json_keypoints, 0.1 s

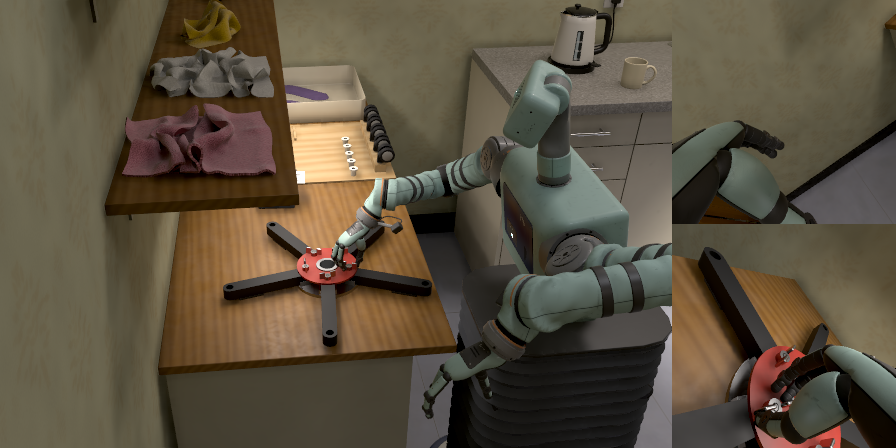R 433 -251 60, 0 0 -100, 97 26 0, 22, tips 18 22 104, 20 57 106, 4 56 105. L 360 469 311, 0 0 -100, -98 -18 0, 81, tips 13 10 103, 18 -89 104, 3 -90 105. Base. Camera 629 1225 1123, -9 -84 -54, -99 11 0
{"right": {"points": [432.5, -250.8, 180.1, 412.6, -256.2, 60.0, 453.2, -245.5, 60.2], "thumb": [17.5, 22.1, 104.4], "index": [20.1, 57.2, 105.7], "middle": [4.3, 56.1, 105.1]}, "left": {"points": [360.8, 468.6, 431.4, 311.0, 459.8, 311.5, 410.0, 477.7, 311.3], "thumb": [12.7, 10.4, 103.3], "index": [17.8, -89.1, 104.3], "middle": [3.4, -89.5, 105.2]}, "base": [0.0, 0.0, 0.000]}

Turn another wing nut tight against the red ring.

{"right": {"points": [432.2, -252.7, 179.6, 411.6, -263.5, 59.5, 453.4, -241.9, 59.6], "thumb": [29.5, 21.1, 102.4], "index": [20.1, 63.9, 105.7], "middle": [3.3, 59.1, 103.1]}, "left": {"points": [360.8, 468.4, 431.6, 311.0, 459.7, 311.7, 410.0, 477.5, 311.4], "thumb": [12.7, 10.3, 103.3], "index": [17.8, -89.0, 104.3], "middle": [3.4, -89.5, 105.3]}, "base": [0.0, 0.1, 0.000]}
